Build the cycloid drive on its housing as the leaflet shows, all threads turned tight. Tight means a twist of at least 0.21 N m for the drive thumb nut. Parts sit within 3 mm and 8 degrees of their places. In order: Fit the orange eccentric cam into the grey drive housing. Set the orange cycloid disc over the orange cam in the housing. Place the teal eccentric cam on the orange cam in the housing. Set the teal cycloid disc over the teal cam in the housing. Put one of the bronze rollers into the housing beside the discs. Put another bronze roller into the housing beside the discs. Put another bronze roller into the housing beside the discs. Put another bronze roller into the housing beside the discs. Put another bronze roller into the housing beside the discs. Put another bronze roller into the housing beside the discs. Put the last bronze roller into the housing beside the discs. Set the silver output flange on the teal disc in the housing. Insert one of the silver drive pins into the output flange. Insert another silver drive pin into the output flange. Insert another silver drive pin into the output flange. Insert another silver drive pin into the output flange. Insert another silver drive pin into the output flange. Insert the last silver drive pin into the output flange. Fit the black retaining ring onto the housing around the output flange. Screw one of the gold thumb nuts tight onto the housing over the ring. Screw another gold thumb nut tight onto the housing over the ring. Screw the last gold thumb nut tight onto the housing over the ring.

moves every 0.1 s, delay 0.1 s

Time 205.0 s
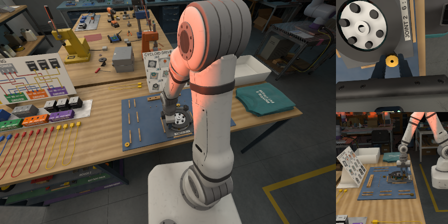C552 R503662350502600498504498400025e518522308 E494552

R499499499500555501500
R499499499500552501500
R499499500500545500500
R499499500500531500500
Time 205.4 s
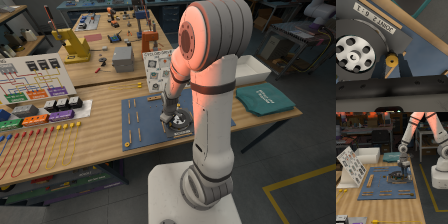C552 R503662349500600497432498426025e519522308 E494552

R499499500500515500500
hold
hold
R500499500500499500510
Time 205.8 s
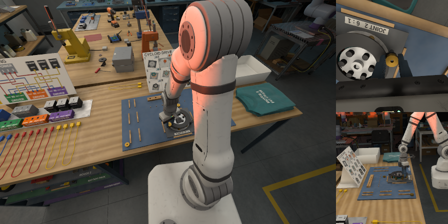C552 R503662349500600497419498442025e519522308 E494552

hold
hold
hold
R500499500500497500500
R500500500500485500500
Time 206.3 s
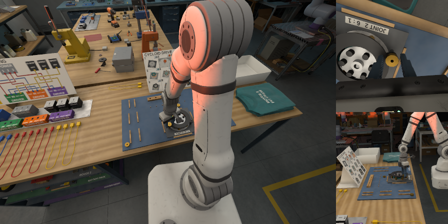C552 R503662350500600497419498442035e519522308 E494552

R500500500500470500500
R500500500500456500500
R500500500500448500500
R500500500500445500500
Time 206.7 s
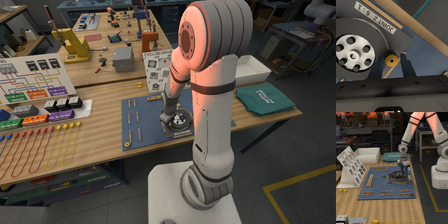C552 R503662350501600497448498414035e519522308 E494552

R500499500500445500500
R500499500500445500500
R500500500500444500500
R500500500500444500500
